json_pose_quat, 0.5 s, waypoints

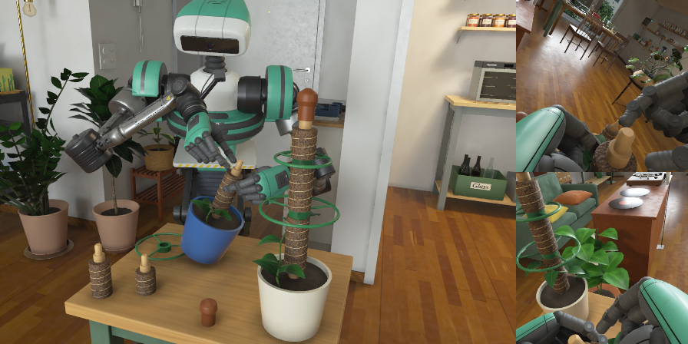R 512 58 262, 15 64 -75, 97 -24 -1, 21, tips 16 20 125, 15 67 125, 6 44 65, -10 42 58, -22 41 53. L 510 66 205, -31 -90 -31, -95 32 -1, 24, tips 15 -17 124, 15 -68 125, 6 -45 63, -10 -41 57, -22 -41 51. Base. Camera 1390 81 516, -95 5 -30, 4 100 4
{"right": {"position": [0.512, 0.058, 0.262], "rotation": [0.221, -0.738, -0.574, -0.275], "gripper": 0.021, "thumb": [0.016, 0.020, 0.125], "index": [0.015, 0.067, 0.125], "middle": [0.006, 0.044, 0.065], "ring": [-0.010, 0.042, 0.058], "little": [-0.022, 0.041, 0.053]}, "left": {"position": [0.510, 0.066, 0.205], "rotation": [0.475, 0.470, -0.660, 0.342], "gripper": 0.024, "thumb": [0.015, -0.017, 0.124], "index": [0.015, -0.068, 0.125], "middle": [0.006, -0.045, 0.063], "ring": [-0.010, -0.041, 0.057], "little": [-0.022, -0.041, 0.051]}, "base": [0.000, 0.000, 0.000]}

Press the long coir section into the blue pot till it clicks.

{"right": {"position": [0.526, -0.021, 0.241], "rotation": [0.235, -0.735, -0.558, -0.305], "thumb": [0.015, 0.022, 0.125], "index": [0.015, 0.071, 0.125], "middle": [0.006, 0.044, 0.072], "ring": [-0.010, 0.040, 0.064], "little": [-0.021, 0.040, 0.056]}, "left": {"position": [0.511, 0.067, 0.205], "rotation": [0.475, 0.471, -0.660, 0.342], "gripper": 0.009, "thumb": [0.016, -0.037, 0.120], "index": [0.017, -0.050, 0.119], "middle": [0.006, -0.045, 0.062], "ring": [-0.010, -0.042, 0.057], "little": [-0.021, -0.041, 0.051]}}
